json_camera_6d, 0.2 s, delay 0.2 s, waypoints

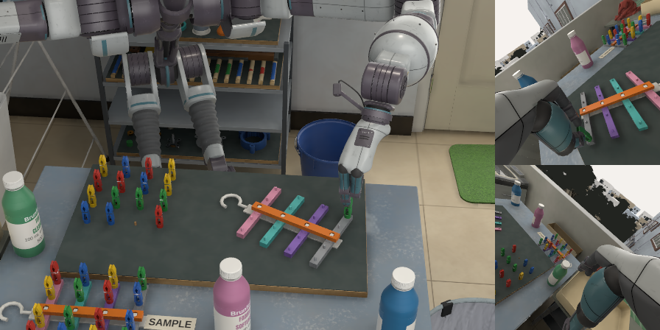R -558 -213 1677, 1 78 62, 25 60 -76, 119, tips 21 -14 152, 30 130 154, 6 130 155. L 222 65 1745, -3 80 60, 33 -55 76, 3, tips 21 -41 152, 24 -73 155, 9 -56 79. Camera 1240, -1 -78 -63
{"right": {"position": [-0.558, -0.213, 1.677], "rotation": [0.969, -0.161, 0.187, 0.247, 0.604, -0.758], "gripper": 0.119, "thumb": [0.021, -0.014, 0.152], "index": [0.030, 0.130, 0.154], "middle": [0.006, 0.130, 0.155]}, "left": {"position": [0.222, 0.065, 1.745], "rotation": [-0.942, -0.224, 0.251, 0.335, -0.554, 0.763], "gripper": 0.003, "thumb": [0.021, -0.041, 0.152], "index": [0.024, -0.073, 0.155], "middle": [0.009, -0.056, 0.079]}}

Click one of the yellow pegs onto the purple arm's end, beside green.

{"right": {"position": [-0.559, -0.214, 1.677], "rotation": [0.969, -0.162, 0.188, 0.248, 0.603, -0.758], "gripper": 0.119, "thumb": [0.021, -0.014, 0.152], "index": [0.030, 0.130, 0.154], "middle": [0.006, 0.130, 0.155]}, "left": {"position": [0.163, 0.046, 1.746], "rotation": [-0.942, -0.222, 0.252, 0.334, -0.551, 0.764], "gripper": 0.018, "thumb": [0.022, -0.031, 0.153], "index": [0.023, -0.085, 0.155], "middle": [0.009, -0.054, 0.091]}}
